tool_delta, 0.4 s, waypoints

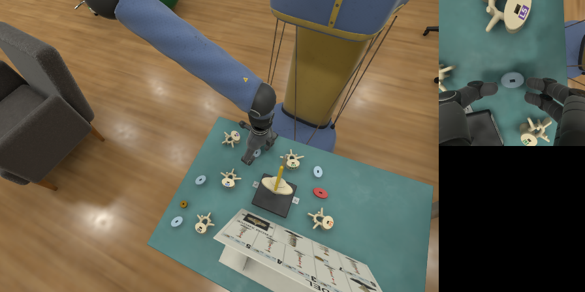R 58 851 435, 0 100 1, 69 0 72, 48, tips 0 -36 158, 15 34 160, -15 34 160. Base. Camera 871, -10 87 49, 99 11 0

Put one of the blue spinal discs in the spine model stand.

R500500516501500499501t500500500i500501500m500501500 B500500500
